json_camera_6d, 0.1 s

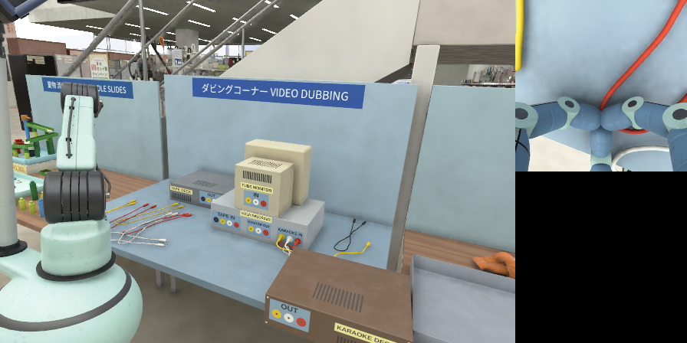R -672 242 1253, -3 96 29, 90 16 -42, 1, tips 0 -8 133, 7 4 133, -8 5 133. Base. Camera 622, 4 -96 -29
{"arm": {"position": [-0.672, 0.242, 1.253], "rotation": [0.444, -0.243, 0.863, 0.896, 0.156, -0.417], "gripper": 0.001, "thumb": [0.000, -0.008, 0.133], "index": [0.007, 0.004, 0.133], "middle": [-0.008, 0.005, 0.133]}, "base": [0.000, 0.000, 0.000]}

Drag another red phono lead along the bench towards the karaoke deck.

{"arm": {"position": [-0.668, 0.229, 1.253], "rotation": [0.443, -0.243, 0.863, 0.896, 0.155, -0.417], "gripper": 0.000, "thumb": [0.000, -0.001, 0.128], "index": [-0.003, -0.002, 0.126], "middle": [0.002, -0.001, 0.126]}, "base": [0.000, 0.000, 0.000]}
